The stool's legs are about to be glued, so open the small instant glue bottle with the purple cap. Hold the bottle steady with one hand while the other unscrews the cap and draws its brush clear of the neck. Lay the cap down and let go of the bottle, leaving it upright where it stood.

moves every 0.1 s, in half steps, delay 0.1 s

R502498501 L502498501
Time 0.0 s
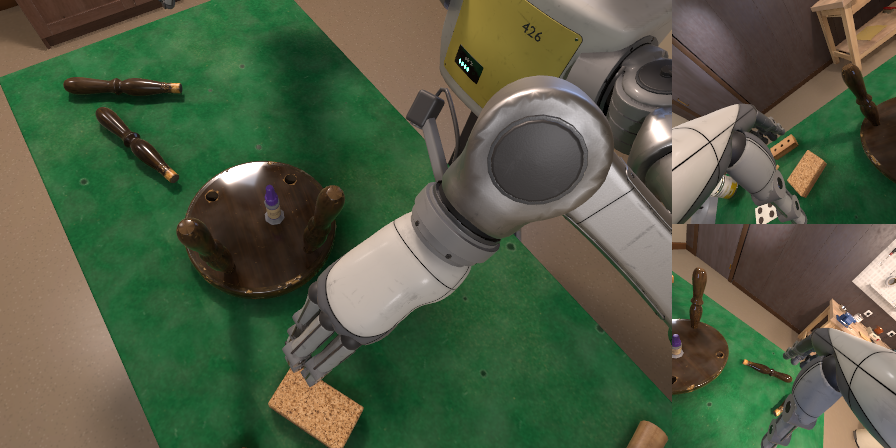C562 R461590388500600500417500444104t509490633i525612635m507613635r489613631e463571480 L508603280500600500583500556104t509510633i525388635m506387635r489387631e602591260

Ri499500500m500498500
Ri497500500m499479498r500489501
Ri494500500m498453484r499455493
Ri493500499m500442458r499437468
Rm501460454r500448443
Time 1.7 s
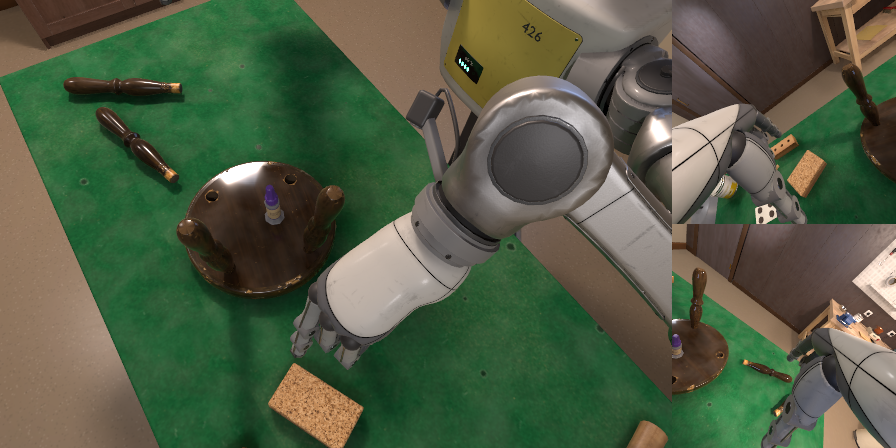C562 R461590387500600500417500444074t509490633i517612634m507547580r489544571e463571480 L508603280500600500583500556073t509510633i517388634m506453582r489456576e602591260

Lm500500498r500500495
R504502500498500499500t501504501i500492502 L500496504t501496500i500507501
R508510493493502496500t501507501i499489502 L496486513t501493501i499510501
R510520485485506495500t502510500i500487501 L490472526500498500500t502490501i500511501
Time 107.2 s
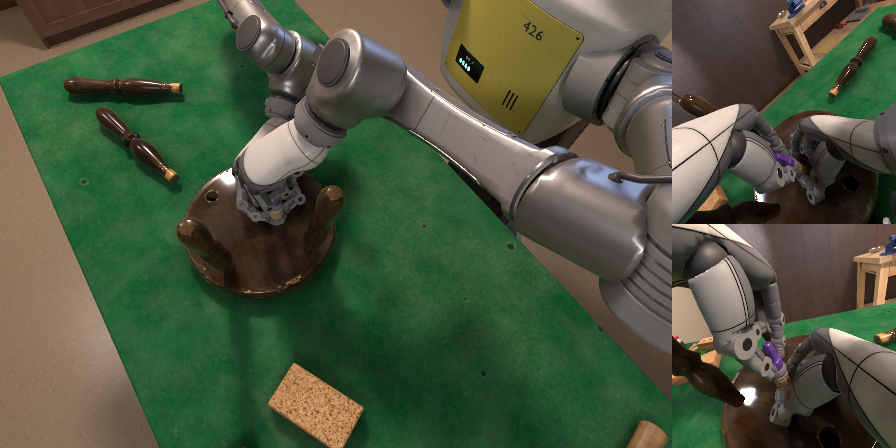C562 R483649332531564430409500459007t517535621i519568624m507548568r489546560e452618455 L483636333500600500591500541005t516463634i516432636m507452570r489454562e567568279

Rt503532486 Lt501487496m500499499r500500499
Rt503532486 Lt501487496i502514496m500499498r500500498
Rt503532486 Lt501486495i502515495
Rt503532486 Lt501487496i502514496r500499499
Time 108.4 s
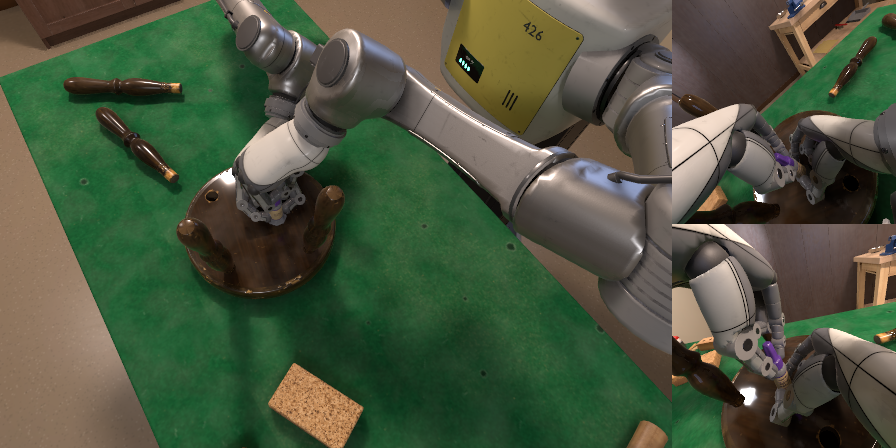C562 R483649332531564430409500459007t517535621i519568624m507548568r489546560e452618455 L483636333500600500591500541003t517461634i517433635m507451568r489453560e567568279

Rt503532486 Lt506457476i510543475
Rt503532486 Lt505458476
Rt504532486 Lt505459476i509543474
Rt503532486 Lt505459476
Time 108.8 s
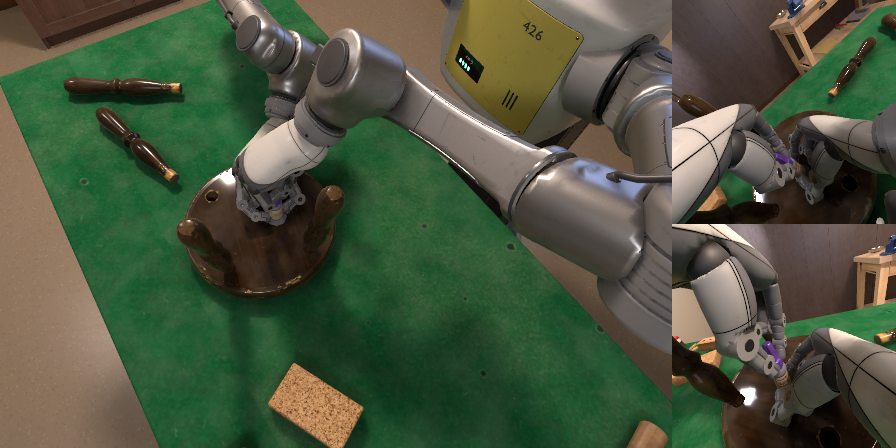C562 R483649332531564430409500459007t517535621i519568624m507548568r489546560e452618455 L483636333500600500591500541001t517460633i517434635m507451568r489453560e567568279

Rt503532486 Lt505460477
Rt503532486 Lt505460477
Rt503532486 Lt505460476
Rt503532486 Lt505460476
Rt503532486 Lt502478491i504524490
Rt503532486 Lt500501500i500501500
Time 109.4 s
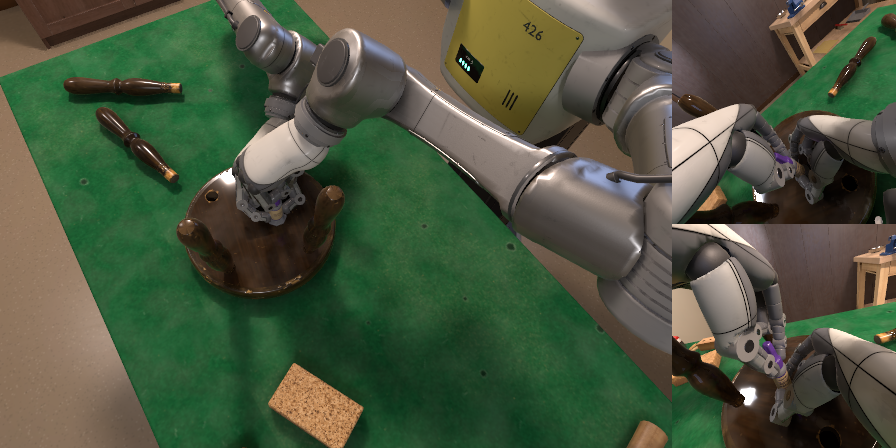C562 R483649332531564430409500459007t517535621i519568624m507548568r489546560e452618455 L483636333500600500591500541001t517460633i517433635m507451568r489453560e567568279

Rt504532486 Li500499500
Rt504532486
Rt504532486 Lt500499500i500500499
Rt503532486 Lt500500499
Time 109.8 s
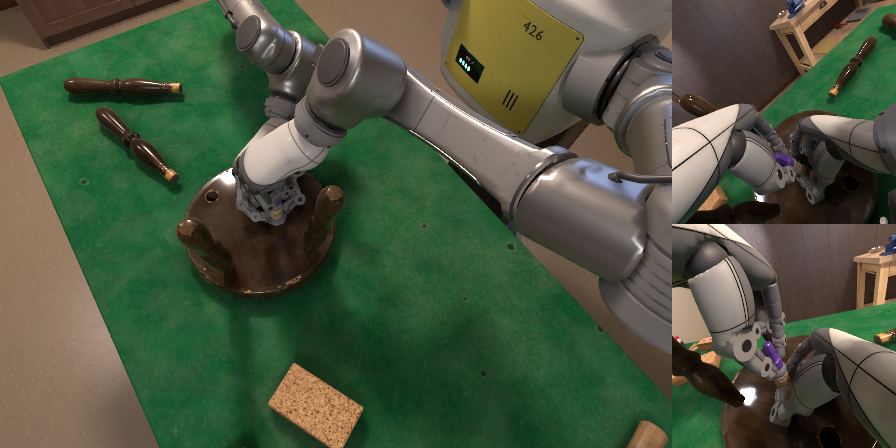C562 R483649332531564430409500459007t517535621i519568624m507548568r489546560e452618455 L483636333500600500591500541006t516463634i517431635m507451568r489453560e567568279

Rt503532486 Lt500502500i500498500
Rt503532486 Lt500502499i500498500
Rt504532486 Li500498500
Rt504532486 L501500498t500501500m500500501r500501501
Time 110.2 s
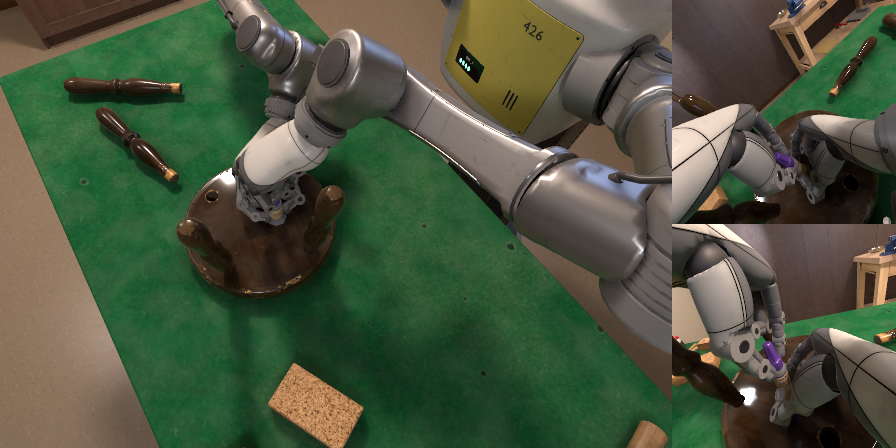C562 R483649332531564430409500459007t517535621i519568624m507548568r489546560e452618455 L483636333500600500591500541008t516465633i517429635m507451568r489453560e567568279

Rt504532486 Lt500504501i500501500m500501506r500502505
Rt504532486 Lr500503507
Rt504532486 Lr500502507
Rt504532486 Lm500500502r500501506
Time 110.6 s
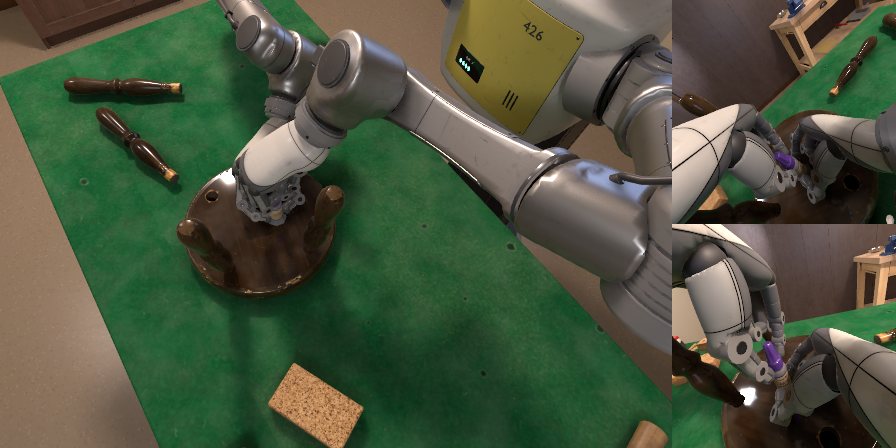C562 R483649332531564430409500459007t517535621i519568624m507548568r489546560e452618455 L483636333500600500591500541011t516468634i517429635m507452573r489456567e567568279

Rt504532486 Lm500500502
Rt504532486 Lt500498501i499502501m500501506
Rt504532486 Lt501497501i500503501r500500501
Rt504532486 Lt501496500i500505500
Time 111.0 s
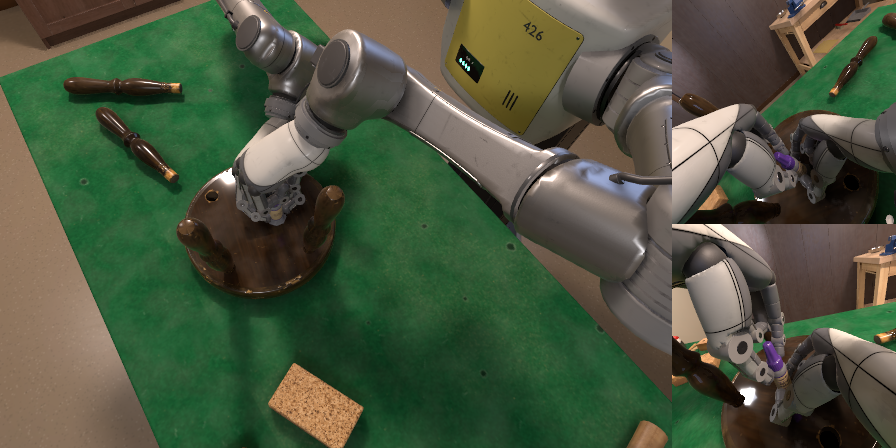C562 R483649332531564430409500459007t517535621i519568624m507548568r489546560e452618455 L483636333500600500591500541009t516467634i516430636m507454579r489456571e567568279

Rt504532486 Lt501495500i500502499
Rt504532486 Lt501495500
Rt504532486
Rt504532486 Lt500497499i501507499
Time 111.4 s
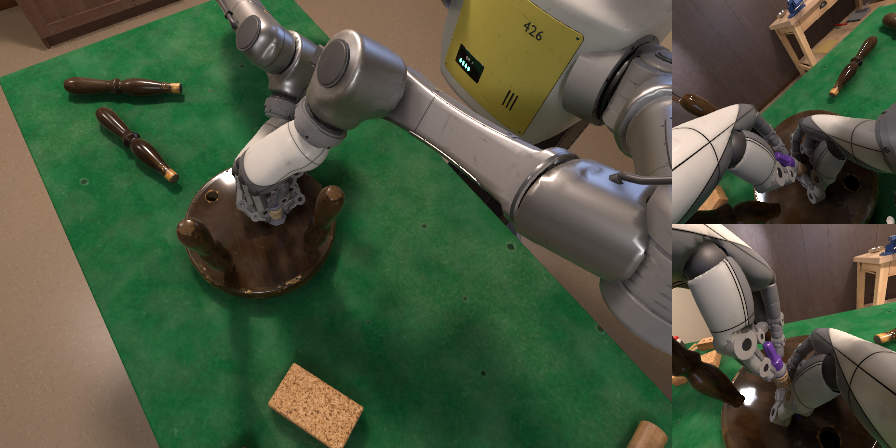C562 R483649332531564430409500459007t517535621i519568624m507548568r489546560e452618455 L483636333500600500591500541005t516463635i516430636m507453580r489456571e567568279

Rt504532486 Lt501492497i502513497m500500497r500500497
Rt504532486 Lt501487495i503517495
Rt503532486 Lt501487495m500500496r500500497
Rt504532486 Lt501487495i502516495m500500497r500500497
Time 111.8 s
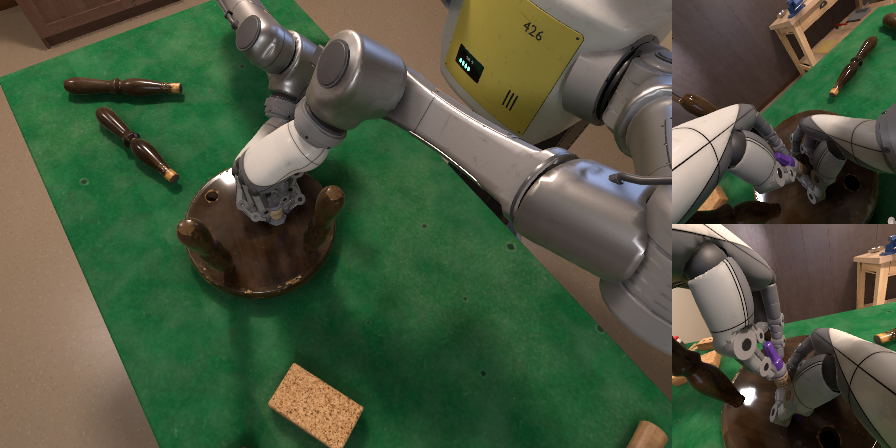C562 R483649332531564430409500459007t517535621i519568624m507548568r489546560e452618455 L483636333500600500591500541003t516462634i517432636m507453577r489456568e567568279

Rt503532486 Lt501487496m500500497r500500497
Rt503532486 Lt501487496m500500497r500500497
Rt503532486 Lt501487496m500500497r500499497
Rt503532486 Lt501487496m500500497r500499497
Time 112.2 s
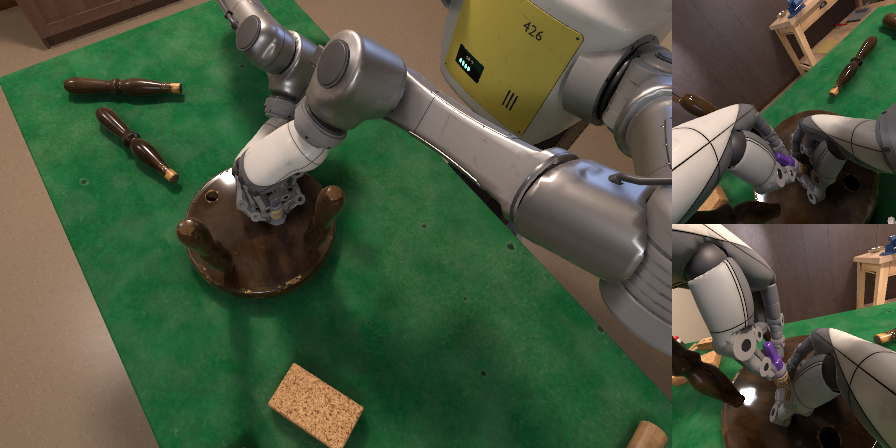C562 R483649332531564430409500459007t517535621i519568624m507548568r489546560e452618455 L483636333500600500591500541003t516462634i516432635m507453573r489456564e567568279

Rt503532486 Lt501487496m500500497r500499497
Rt503532486 Lt501487496m500500497
Rt503532486 Lt501487496m500499498r500499498
Rt503532486 Lt501487496m500499498
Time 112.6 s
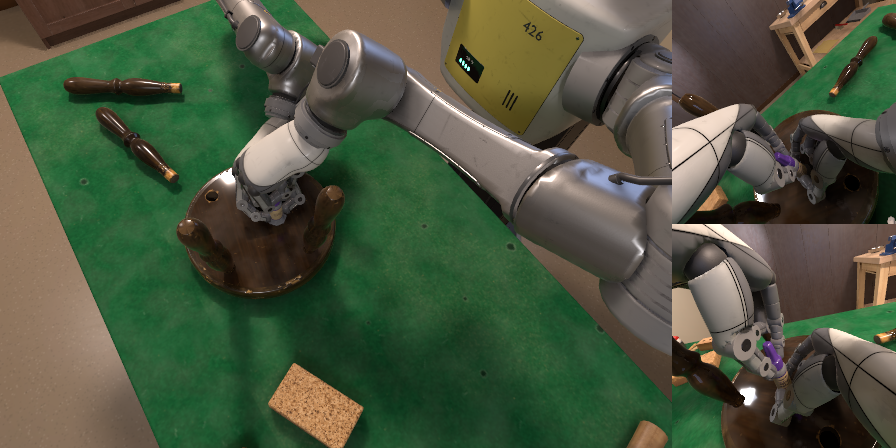C562 R483649332531564430409500459007t517535621i519568624m507548568r489546560e452618455 L483636333500600500591500541004t516462634i516432635m507452569r489454561e567568279

Rt503532486 Lt502478492i504524491m500499499r500499500
Rt503532486 Lt503469486i506533485
Rt503532486 Lt503469486
Rt503532486 Lt503469486r500499499
Rt503532486 Lt503469486
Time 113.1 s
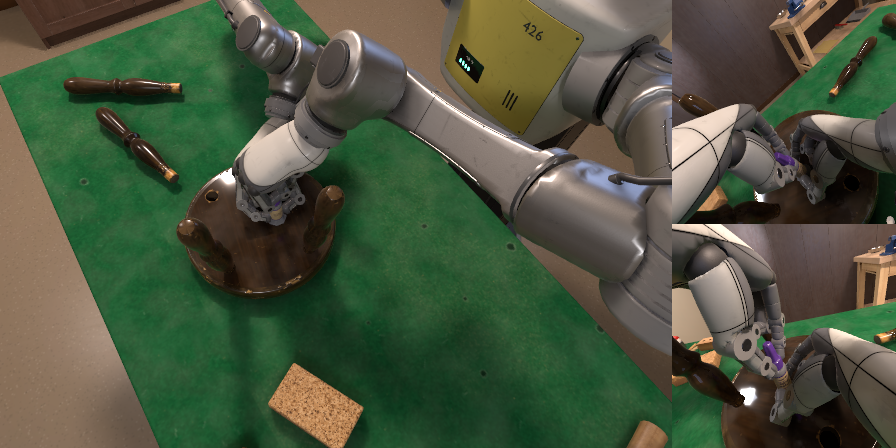C562 R483649332531564430409500459007t517535621i519568624m507548568r489546560e452618455 L483636333500600500591500541003t517461634i518433635m507452568r489454561e567568279

Rt503532486 Lt503472488i504530487
Rt503532486 Lt502480492i503522491m500499499
Rt503532486 Lt501486496i501516495
Rt504532486 Lt501486496
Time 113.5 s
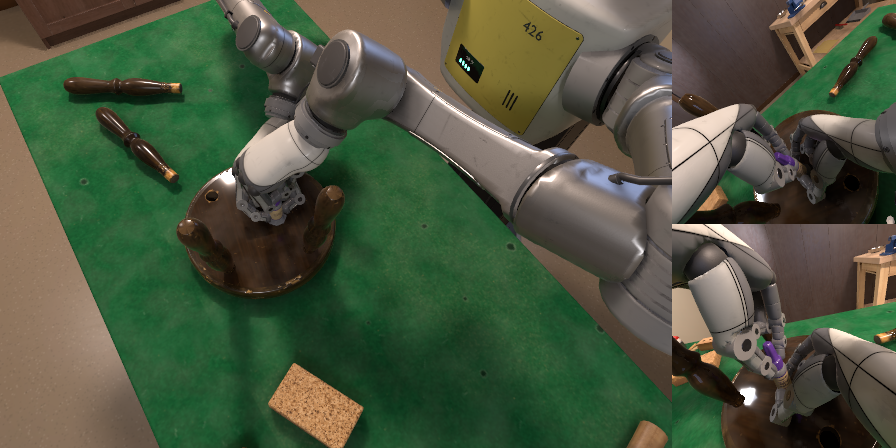C562 R483649332531564430409500459007t517535621i519568624m507548568r489546560e452618455 L483636333500600500591500541004t517462634i518433636m507451567r489453560e567568279

Rt503532486 Lt502486496
Rt503532486 Lt502482494i503520493
Rt503532486 L501500498500484500500t502477491i504525490
Rt503532486 L501500498500454500500t503474489i505528488
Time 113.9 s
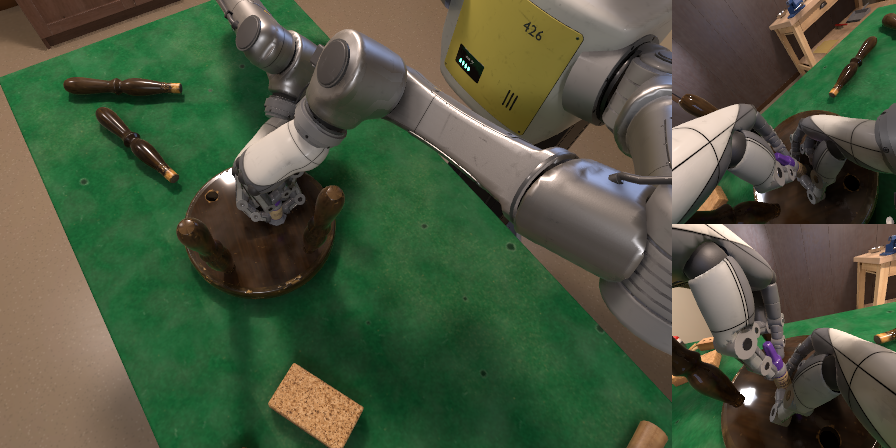C562 R483649332531564430409500459007t517535621i519568624m507548568r489546560e452618455 L483636333500600500590500544004t516462634i516433636m507451567r489453560e567568279

Rt503532486 L500500500500432500500t504471487i506531486e449478546
Rt503532486 L501500503500422500500t504470486i506531486
Rt503532486 L502500501498438499500t504469485i506532485
Rt503532486 L502498501498468499500t504469485
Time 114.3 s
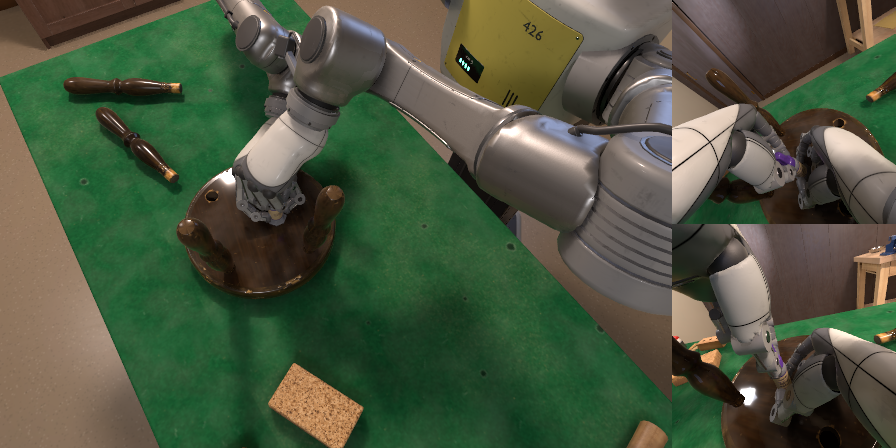C562 R483649332531564430409500459007t517535621i519568624m507548568r489546560e452618455 L483636333499600501559500580003t517461634i518434635m507451567r489453560e557564288

Rt503532486 Lt504469485
Rt503532486 Lt504468485
Rt503532487 Lt504468485
Rt503532487 Lt504468485
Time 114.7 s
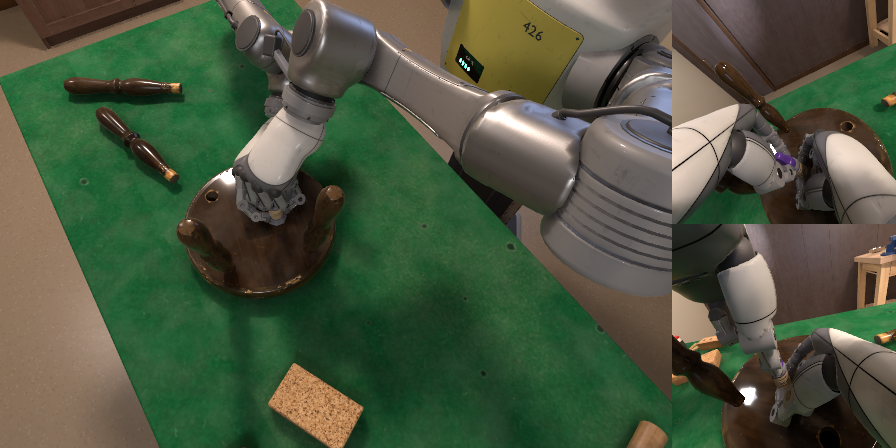C562 R483649332531564430409500459007t517535621i519568624m507548568r489546560e452618455 L483636333500600500556500583003t517462634i518435635m507451567r489453560e556563289

Rt503532487 Lt504468485
Rt503532486 Lt504468485
Rt503532486 Lt504468485
Rt503532486 Lt505468485
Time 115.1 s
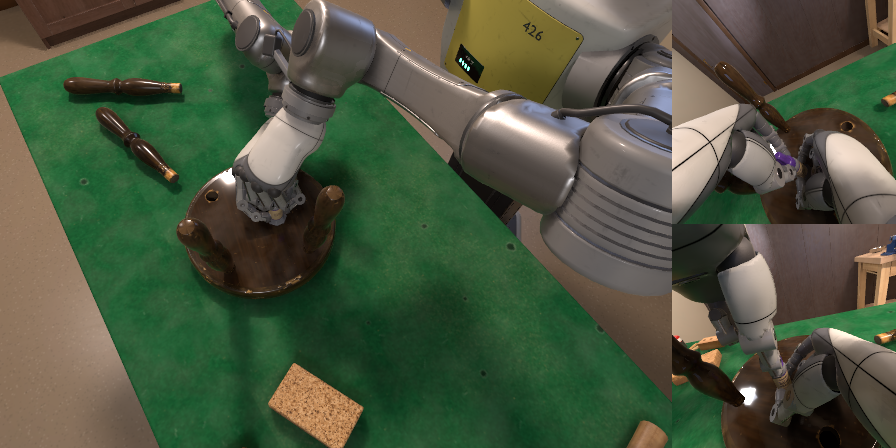C562 R483649332531564430409500459007t517535621i519568624m507548568r489546560e452618455 L483636333500600500557500582003t517462634i518435635m507451567r489453560e556563289

Rt503532487 Lt505468485
Rt503532487 Lt505468485
Rt503532487 Lt505468485
Rt503532486 Lt505468485
Rt503532486 Lt505468485
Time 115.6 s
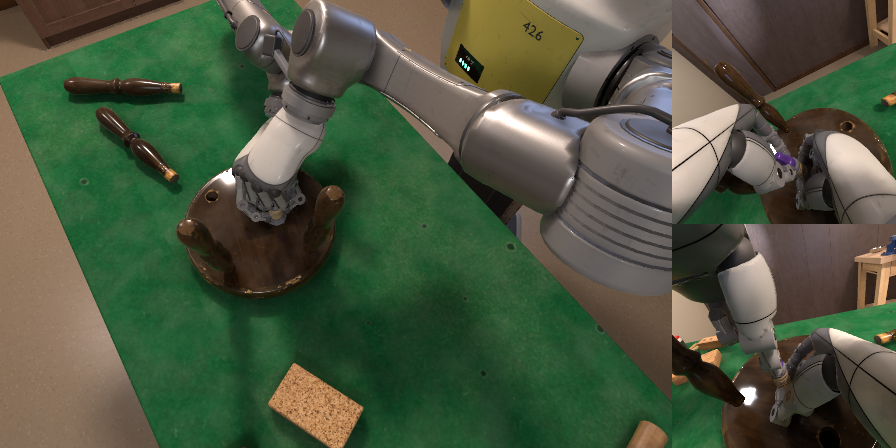C562 R483649332531564430409500459007t517535621i519568624m507548568r489546560e452618455 L483636333500600500557500582003t517462634i518435635m507451567r489453560e556563289

Rt503532486 Lt505468485
Rt503532487 Lt505468485
Rt503532487 Lt505468485
Rt503532487
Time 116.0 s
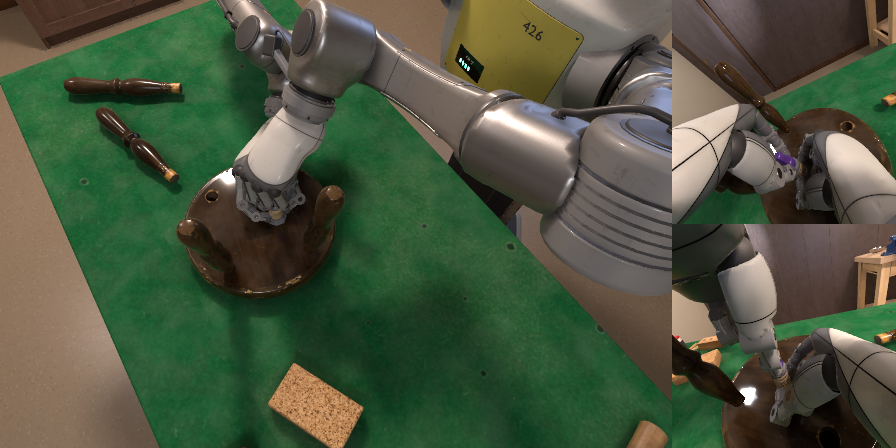C562 R483649332531564430409500459007t517535621i519568624m507548568r489546560e452618455 L483636333500600500557500582003t517462634i518435635m507451567r489453560e556563289

Rt503532486
Rt503532486
Rt503532487
Rt503532487
Rt503532487
Rt503532486
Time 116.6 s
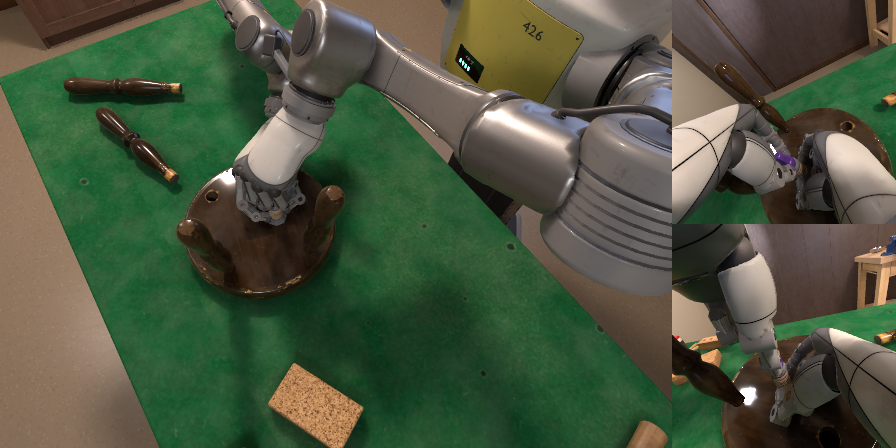C562 R483649332531564430409500459007t517535621i519568624m507548568r489546560e452618455 L483636333500600500557500582003t517462634i518435635m507451567r489453560e556563289

Rt503532486 L500498500500494500500
Rt503532487 L500498500500484500500
Rt503532487 L500498500501476498500
Rt503532487 L500498500501474498500
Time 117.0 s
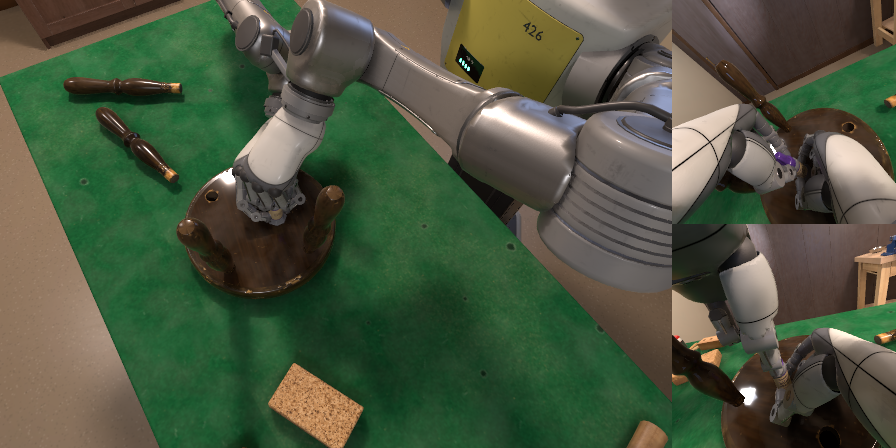C562 R483649332531564430409500459007t517535621i519568624m507548568r489546560e452618455 L483636333499600500553501585003t517462634i518435635m507451567r489453560e555563290

Rt503532487 L502498501500480500500
Rt503532487 L502498501500488500500
Rt504532487
Rt504532487
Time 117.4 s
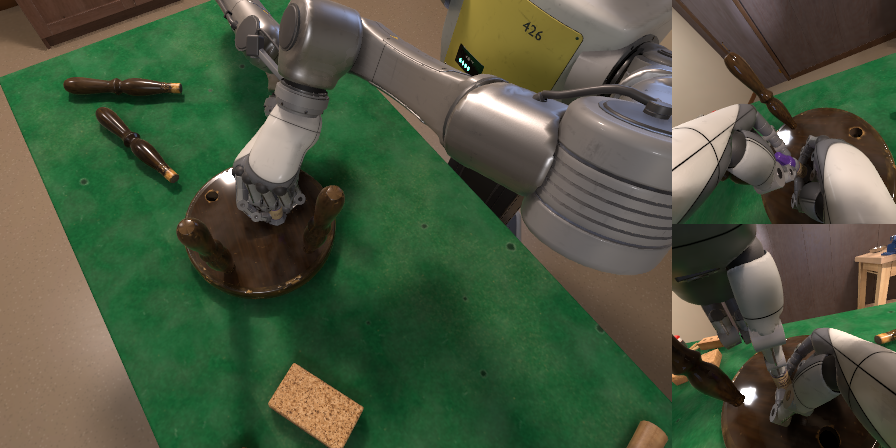C562 R483649332532564430409500459007t517535621i519568624m507548568r489546560e452618455 L483636333500600500541500591003t517462634i519435635m507451567r489453560e553563293

Rt504532487
Rt504532487 L500498500500494500500t508462480i506535481
Rt504532487 L500498500500488500500t508461479i506537480
Rt504532487 L502498501500482500500
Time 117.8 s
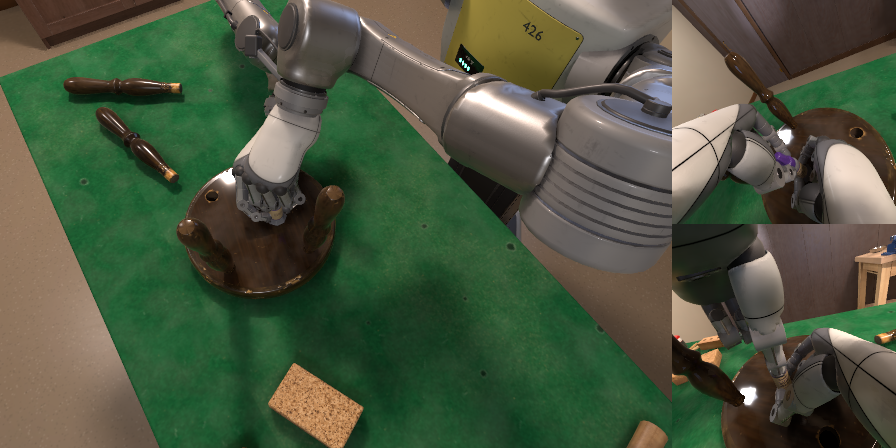C562 R483649332532564430409500459007t517535620i519568624m507548568r489546560e452618455 L483636333500600500539500592003t517462634i518435635m507451567r489453560e552563294

Rt504531487 L502498501500478500500t508460479e489490519
Rt504532487 L503498499501482498500
Rt504532487
Rt504532487 L503498499500496500500
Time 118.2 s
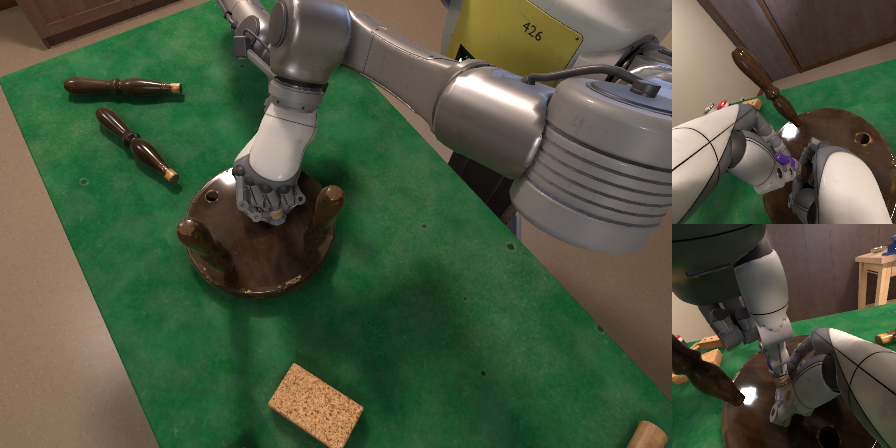C562 R483649332532564430409499458007t517535620i520568624m507548568r489546560e452618455 L483636333500600500529500596003t516462634i518435635m507451567r489453560e550561296

Rt504532487
Rt504532487 L503500499
Rt504532487 L503500499500504500500t509461480i506535482
Rt504532487 L504500497500516500500
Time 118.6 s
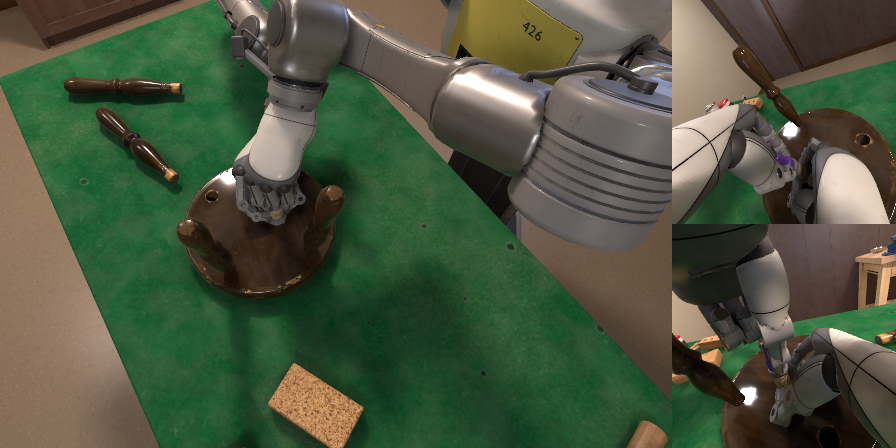C562 R483649332532564430409499458007t517535621i520568624m507548568r489546560e452618455 L482636333500600500529500596003t517462634i518435635m507451567r489453560e550561296

Rt504532486 L504500497501524498500t509464481i506533483
Rt504532486 L504498497501528498500
Rt504532486 L504500497500522500500t508465482i506532484
Rt504532486 L504500495500512500500t508465482
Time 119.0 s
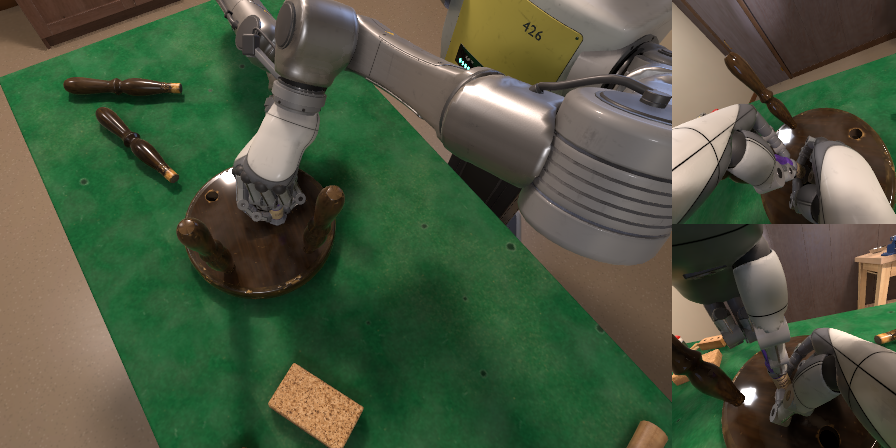C562 R483649332531564430409499459007t517535621i519568624m507548568r489546560e452618455 L482636333500600500544500590002t517461634i517435635m507451567r489453560e553562293

Rt504532486 Lt508466483
Rt504532486 Lt508466483
Rt504532486
Rt504532486 Lt504482493i502517494
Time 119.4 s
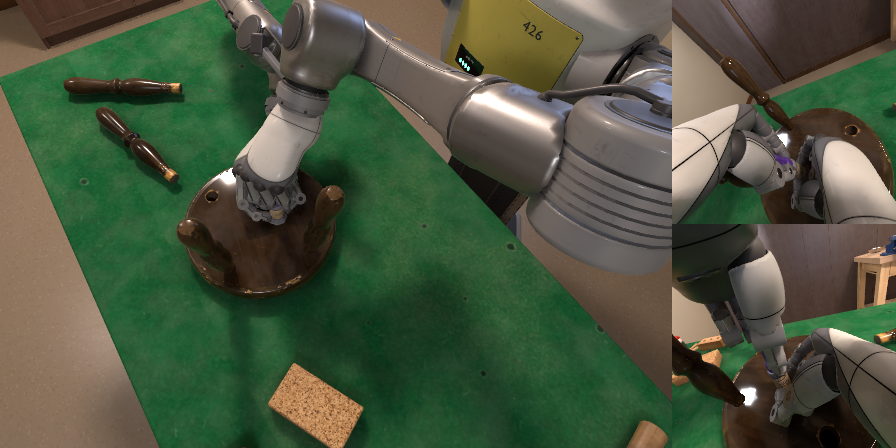C562 R483649332531564430409500459007t517535621i519567624m507548568r489546560e452618455 L482636333500600500547500588002t517461634i517435635m507451567r489453560e554562292

Rt503532486 Lt500499500i500501500
Rt503532486 Lt500501500i500499500
Rt503532486
Rt503532486 L504500497t500499499i500500499
